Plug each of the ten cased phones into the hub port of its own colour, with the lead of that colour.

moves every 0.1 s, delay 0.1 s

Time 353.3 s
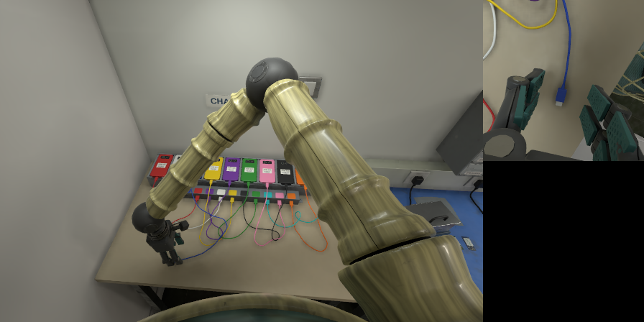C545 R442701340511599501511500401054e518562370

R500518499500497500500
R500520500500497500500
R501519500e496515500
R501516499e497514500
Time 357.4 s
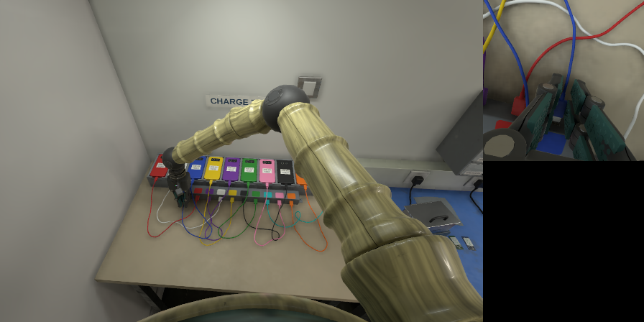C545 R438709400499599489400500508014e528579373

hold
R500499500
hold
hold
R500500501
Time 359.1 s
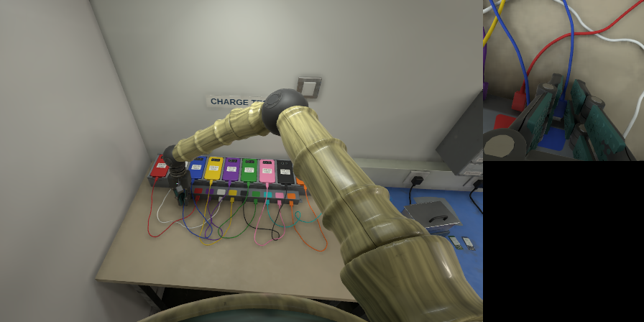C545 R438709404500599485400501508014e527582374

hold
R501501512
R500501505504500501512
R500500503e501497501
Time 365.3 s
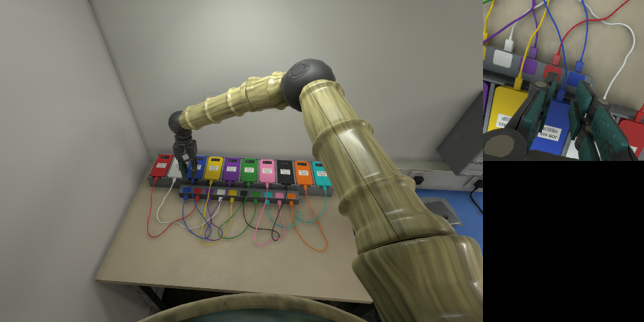C545 R447679417499599488400500508027e539563374

R531463503500503500500e535473498
R537464503500505500500e538471496
R539465502500506500500e539472495
R539466502499507499500e539475493
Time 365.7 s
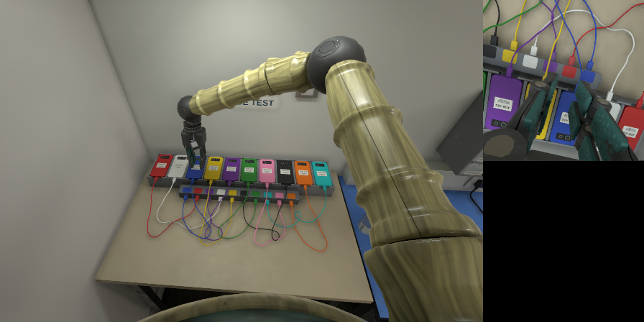C545 R459664417498599488401499512027e553551373

R540467502499507499500e538477492
R540467503499507500500e539477490
R540467503499507500500e538477488
R540467503500508500500e537479487
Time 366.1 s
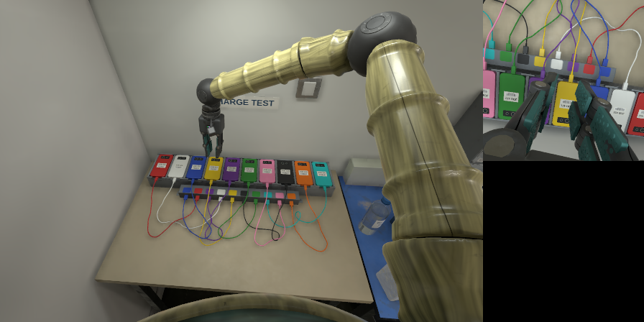C545 R476650418497599489403499523027e570540369

R540467502500507499500e537480485
R540467502499506499500e535482485
R538468503499506500500e533484485
R535471503500505500500e530486485
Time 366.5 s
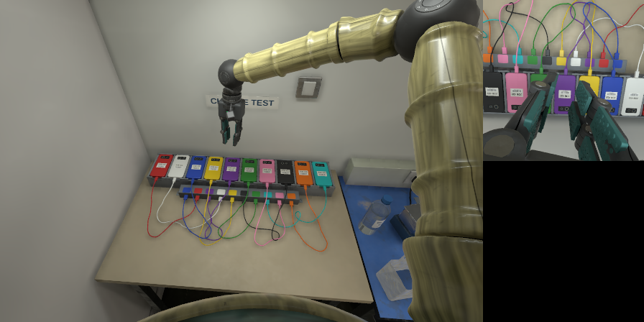C545 R494635419496599489406500533027e587531363

R526478502e522491488
R517485501499501499500
R508492500
hold
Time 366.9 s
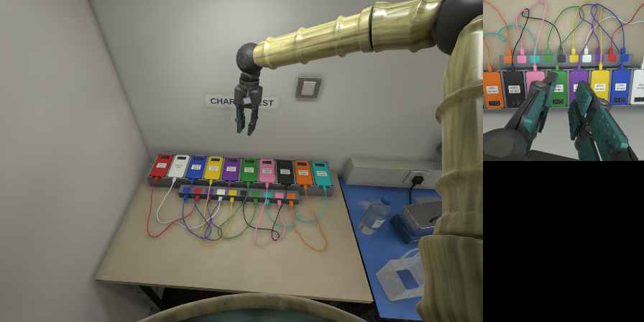C545 R506625420495599489407499537027e597526358

hold
hold
hold
R499500500
R498500500
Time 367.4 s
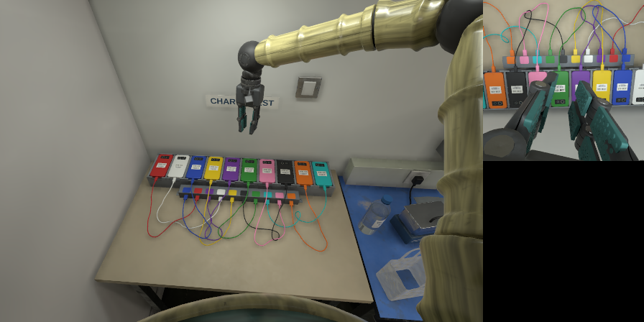C545 R507624420495599488407500537027e597526357

hold
hold
hold
R506505499
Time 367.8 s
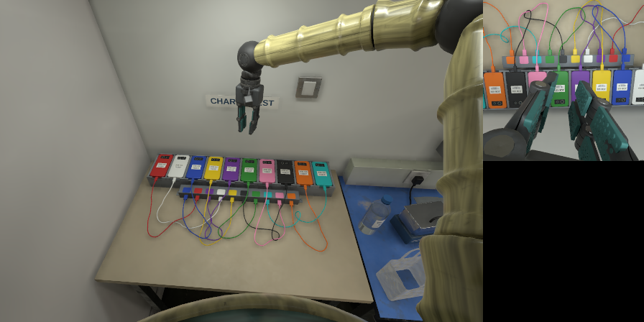C545 R506624420495599488407500537027e597526357

R513511497
R523519495500499500500
R530525494500497500500e525513495
R535530493500496500500e528517495
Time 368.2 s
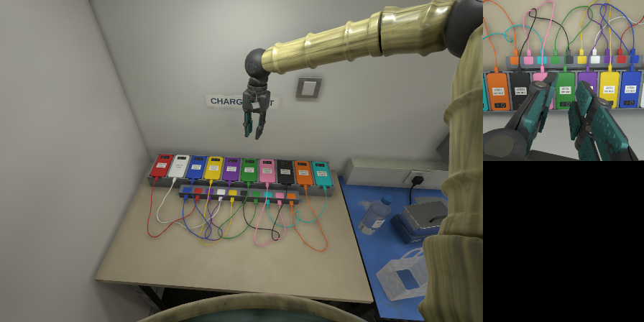C545 R514631419496599489407500536027e601527356

R537533492500496500500e528516493
R537532493500495500500e526515492
R537531492500494500500e525516492
R537531492500494500500e525516492
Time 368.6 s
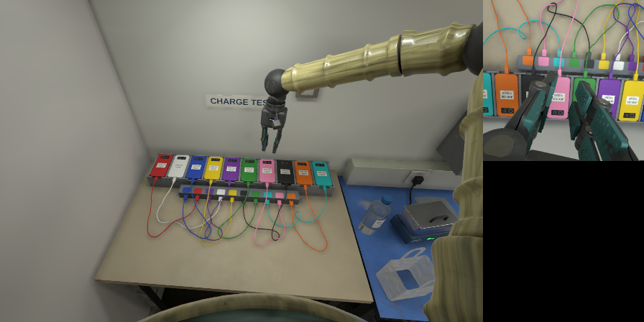C545 R530645416496599488404500529027e613535353

R537533492500494500500e524517492
R537533492500494500500e522517492
R538532492500494499500e521516491
R537531492500494499500e520516491
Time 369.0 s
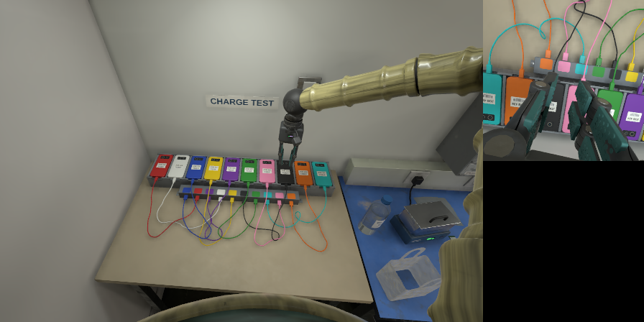C545 R546660412497599488402499520027e624542350

R537531492500494500500e521518490
R537532492500494500500
R535534493500495500500
R529535494500496500500
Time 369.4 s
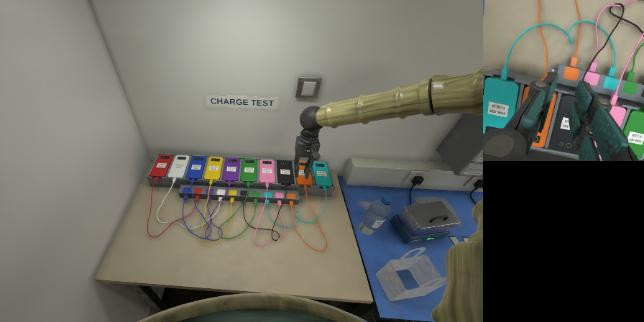C545 R564676409498599488401499511027e634551345

R522534495500497500500e508519498
R512529497e503516501
R504521499e498511504
R500510499501500499500
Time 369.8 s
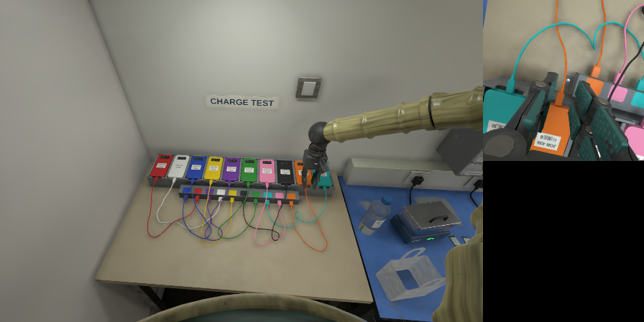C545 R571688408498599487400499508027e636557344

hold
hold
hold
R499505500
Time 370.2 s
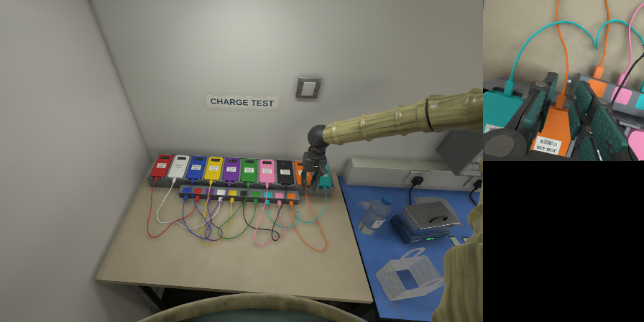C545 R571689408499599488400500508027e635558345

R498511501
R497514501503500500500
R498513501506500500500
R499513500
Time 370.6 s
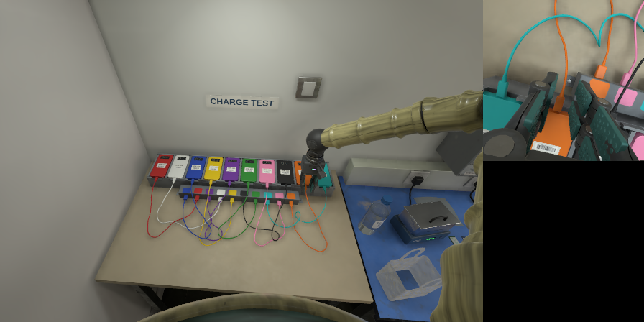C545 R570695408499600492400500508027e634560346

R500511499502500500500
R500507500
R499502500
hold
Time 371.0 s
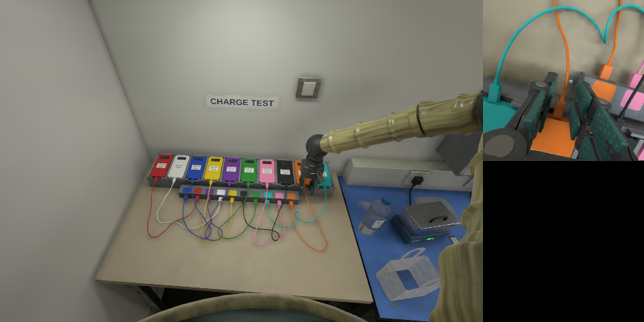C545 R570699408499600494400499508026e633561347

R500499499500500499473
Re501501499
R499499500500500500500
hold
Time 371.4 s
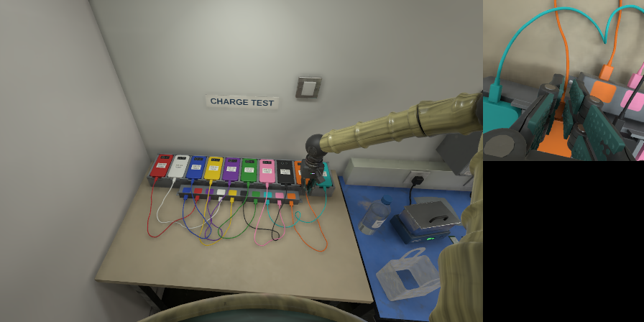C545 R570698408500600494400500508011e633561347

hold
R499499500499500500500
R499499500497500500500
R499498501496500500500
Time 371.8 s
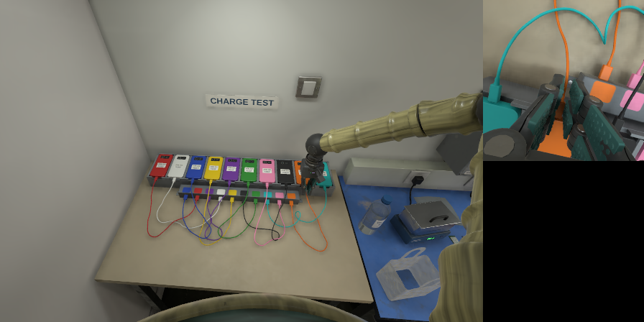C545 R570698408499600492400500508011e633561347

R500499501496500501500
R500499503
R500500505
R500500506
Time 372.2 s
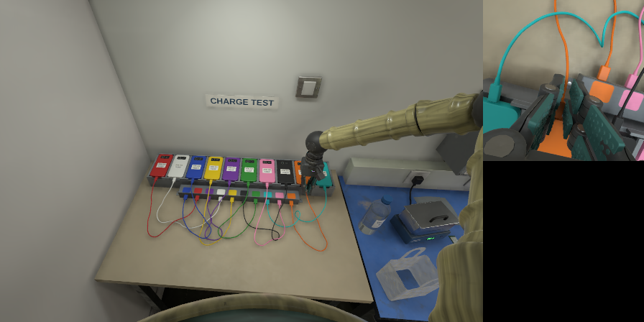C545 R570697409498599487400499508011e632562349

R500500508
hold
hold
R500500505
R499500502502500499515
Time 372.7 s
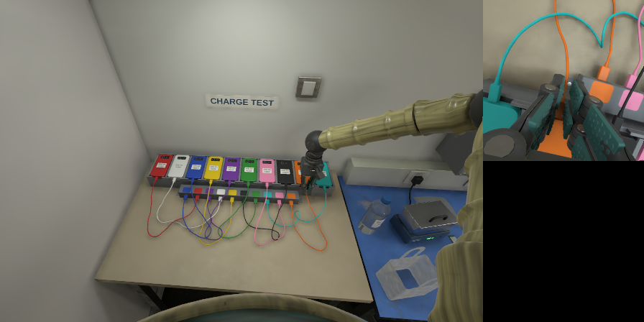C545 R570697409498599486400499508011e632562349

hold
R500500501
hold
hold
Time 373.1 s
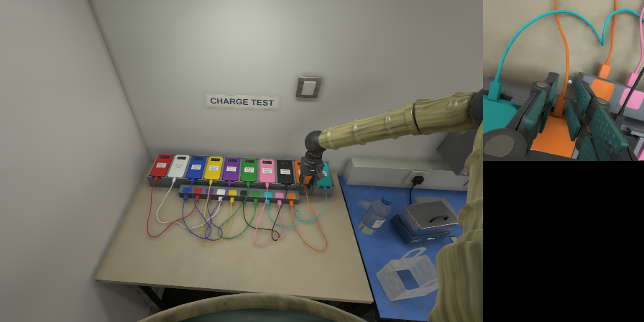C545 R570697409499599487400500508024e631561349

hold
R500492499
R499481499e507494494
R498468500
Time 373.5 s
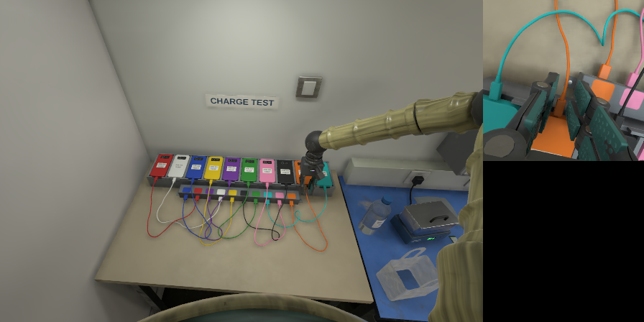C545 R570696409499599488400500508024e632561348

R495460500500501500500
R484459502500504500500e501480495
R471462503500505500500e492482502
R460472504499506500500e481485511
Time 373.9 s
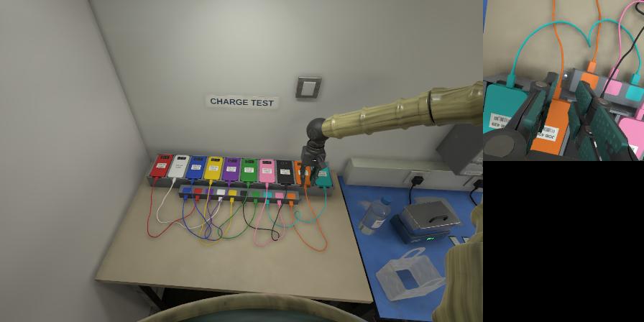C545 R567681409498599489401500511026e635554345

R453481506499507500500e473488517
R452488505500506500500e469493520
R456490504500505500500e472494517
R467492503500503500500e479496512
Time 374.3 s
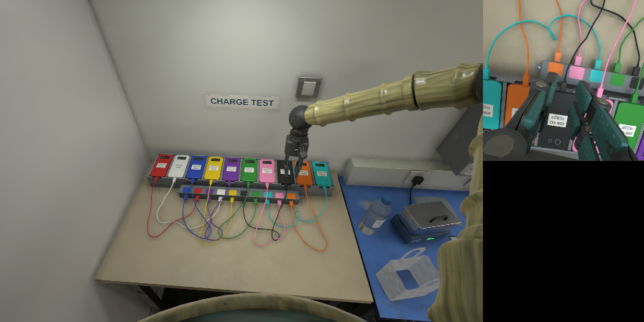C545 R546671411497599488402500521026e621548353

R478495502e486498508
R489498501
hold
R499499500
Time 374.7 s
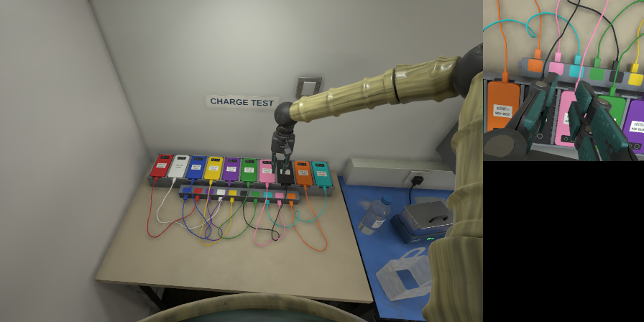C545 R538669412498599488403500523026e617547355

hold
R500499500
hold
hold
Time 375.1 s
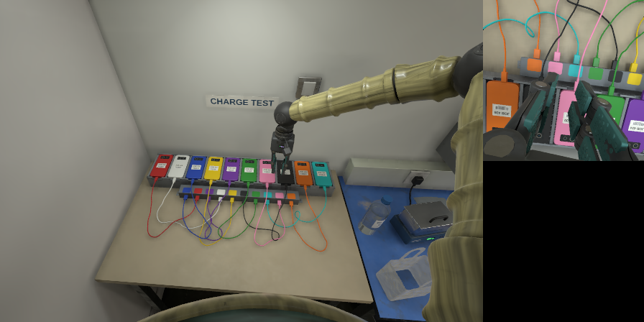C545 R538669413497599488403500523026e617547355

hold
hold
hold
hold
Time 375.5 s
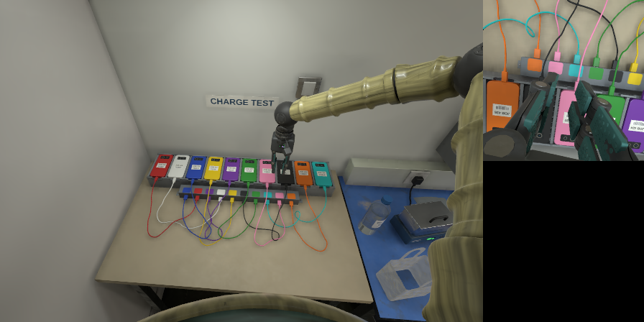C545 R538669413497599488403500523026e617547355

hold
hold
hold
hold
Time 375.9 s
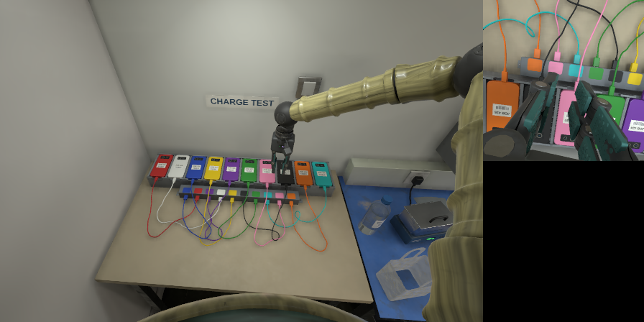C545 R538669413497599488403500523026e617547355

done
